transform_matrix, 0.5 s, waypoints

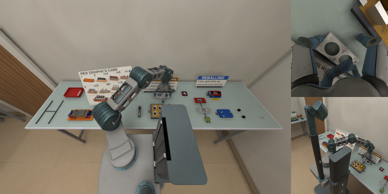R -223 -505 23, 0 0 -100, 100 -4 0, 122, tips 0 -72 158, 77 0 157, 0 68 158, 24 0 99. Base. Head -90 52. Camera -60 88 746, 0 -62 -79, -100 0 0
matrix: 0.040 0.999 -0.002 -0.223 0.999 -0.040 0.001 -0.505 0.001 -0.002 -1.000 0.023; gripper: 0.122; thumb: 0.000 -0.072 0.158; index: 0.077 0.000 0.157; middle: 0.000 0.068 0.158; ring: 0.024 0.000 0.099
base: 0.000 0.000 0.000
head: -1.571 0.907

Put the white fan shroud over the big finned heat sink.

matrix: 0.040 0.999 -0.001 -0.217 0.999 -0.040 0.001 -0.504 0.001 -0.001 -1.000 0.057; gripper: 0.107; thumb: 0.000 -0.063 0.159; index: 0.078 0.000 0.158; middle: 0.000 0.057 0.158
